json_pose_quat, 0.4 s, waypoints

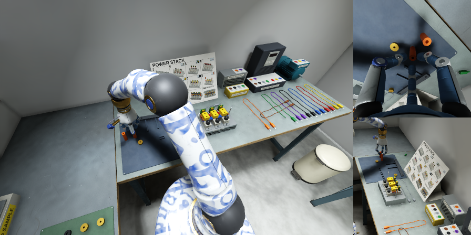R 503 270 77, 0 1 -100, 98 21 0, 25, tips 0 -21 147, 18 10 147, -18 10 147. Base. Camera 16 135 690, 64 -13 -76, -20 -98 0
{"arm": {"position": [0.503, 0.270, 0.077], "rotation": [0.004, -0.627, -0.779, -0.002], "gripper": 0.025, "thumb": [0.000, -0.021, 0.147], "index": [0.018, 0.010, 0.147], "middle": [-0.018, 0.010, 0.147]}, "base": [0.000, 0.000, 0.000]}

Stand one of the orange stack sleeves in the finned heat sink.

{"arm": {"position": [0.505, 0.271, 0.055], "rotation": [0.000, -0.629, -0.778, -0.001], "gripper": 0.027, "thumb": [0.000, -0.022, 0.147], "index": [0.019, 0.011, 0.147], "middle": [-0.019, 0.011, 0.147]}}
